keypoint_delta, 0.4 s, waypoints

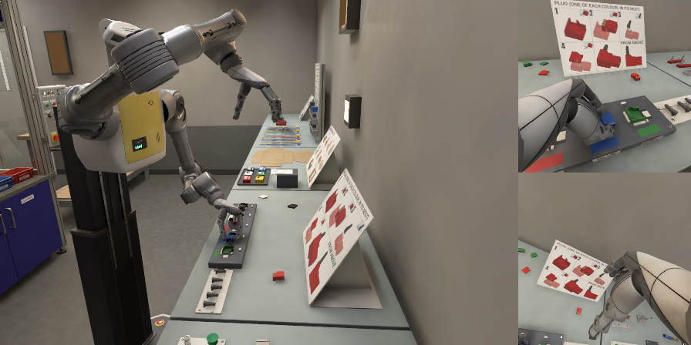R -12 141 1013, 0 100 0, 95 0 -32, 104, tips 9 -10 133, 25 112 135, 7 113 135, -11 113 131. L -119 587 1113, -4 82 -58, -100 1 8, 11, tips 16 -32 134, 16 -69 135, 7 -49 67, -11 -47 60. Base. Camera 1475, -1 30 95, 100 3 0

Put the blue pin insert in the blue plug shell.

R500500500 L500499501504500500495500500t500501500i500499500r500500500 B500500500
